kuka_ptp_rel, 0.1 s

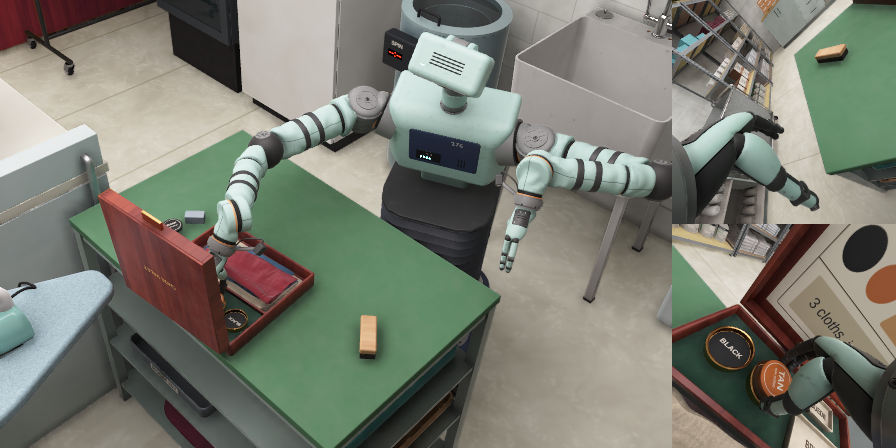R joints 87 59 -54 57 81 -78 61, 754 -380 856, 1 0 -100, 94 -33 1, 50, tips 13 9 104, 18 72 105, 3 71 105. L joints 85 94 -43 144 109 -100 106, 440 227 936, -1 0 -100, -100 0 1, 81, tips 13 11 103, 18 -89 104, 3 -90 105. Torso joints 116. Base. Camera 1726 218 2100, -71 -23 -67, -34 94 4

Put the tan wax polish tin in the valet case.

R: PTP_REL {A1 0.73, A2 0.44, A3 0.40, A4 0.13, A5 0.78, A6 -1.27, A7 -0.07}
R: GRIP(63.1)
R: SET_thumb({thumb_x 0.0, thumb_y -4.8, thumb_z 0.0})
R: SET_index({index_x 0.0, index_y 4.5, index_z 0.0})
R: SET_middle({middle_x 0.0, middle_y 4.6, middle_z 0.0})
L: PTP_REL {A1 0.03, A2 -0.05, A3 -0.02, A4 0.00, A5 0.02, A6 -0.06, A7 0.05}
L: GRIP(80.2)
